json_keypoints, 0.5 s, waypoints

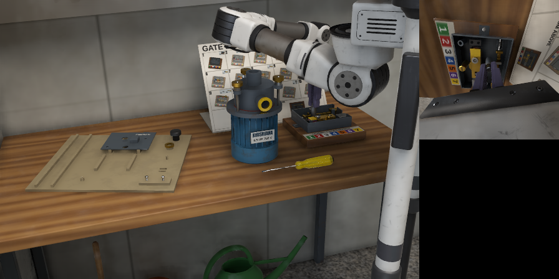R 464 -416 95, 1 1 -100, 88 -48 0, 11. Base. Camera 10 1050 663, 46 -79 -41, -88 -48 -5
{"arm": {"points": [463.2, -417.0, 215.2, 450.5, -408.9, 95.2, 477.5, -423.8, 95.3]}, "base": [0.0, 0.0, 0.000]}

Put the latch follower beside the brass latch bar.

{"arm": {"points": [463.3, -416.9, 202.9, 455.3, -411.5, 82.9, 472.8, -421.1, 82.9]}}
